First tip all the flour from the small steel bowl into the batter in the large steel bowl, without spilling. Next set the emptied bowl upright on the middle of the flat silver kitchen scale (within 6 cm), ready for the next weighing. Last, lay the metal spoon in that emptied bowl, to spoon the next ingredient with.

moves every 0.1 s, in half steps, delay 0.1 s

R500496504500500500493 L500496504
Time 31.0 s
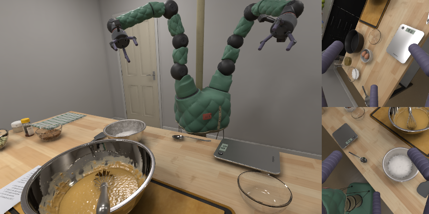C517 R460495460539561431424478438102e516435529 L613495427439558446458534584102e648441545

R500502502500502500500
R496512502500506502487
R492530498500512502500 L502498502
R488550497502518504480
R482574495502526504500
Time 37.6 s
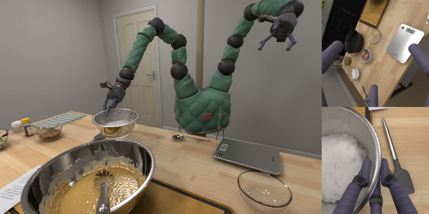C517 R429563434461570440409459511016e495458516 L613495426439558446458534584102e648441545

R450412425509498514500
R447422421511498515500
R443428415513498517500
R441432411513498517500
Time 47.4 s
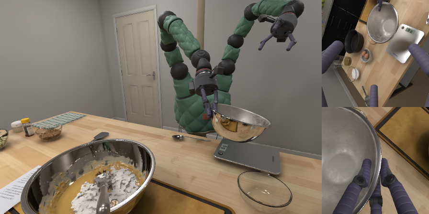C517 R544552383503571430431451447015e512459491 L613495426439558446458534584102e648441545

R586586535498500472500
R566582528499500476500
R541572520499500482500
R523560511499498488500
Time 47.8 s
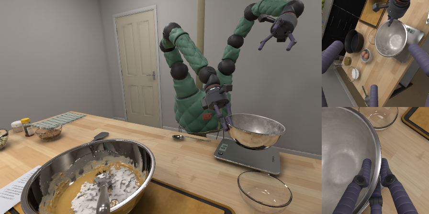C517 R560568389515569429423463448015e518473494 L614495427439558446458534584102e648441545

R508542506e508540500
R502526504500500496500e506524492
Re502510496
R498502502
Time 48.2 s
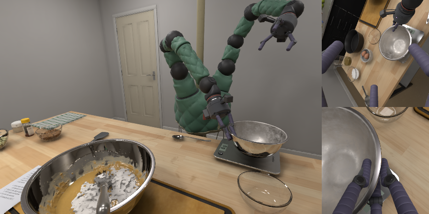C517 R563577390519568429422466447015e520481494 L614495427439558446458534584102e648441545

R498496502500500498500
hold
R500496502500500496500
hold
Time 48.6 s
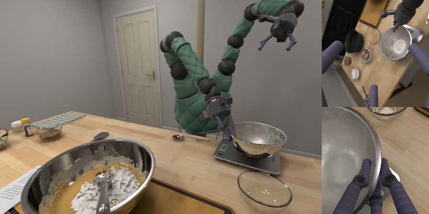C517 R563578390519568430422467447015e520482494 L614495427439558446458534584102e648441546

hold
R498494502
hold
R498500502
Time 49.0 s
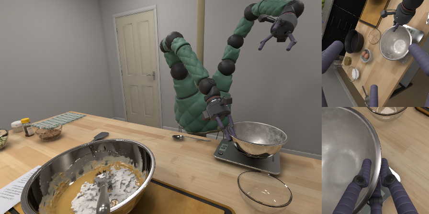C517 R563578390519568429421468447015e520482495 L614495427439558446458534584102e648441546

R500506502e502506494
R500510502e503510490
R500510502e503510490
R500510502e502508494
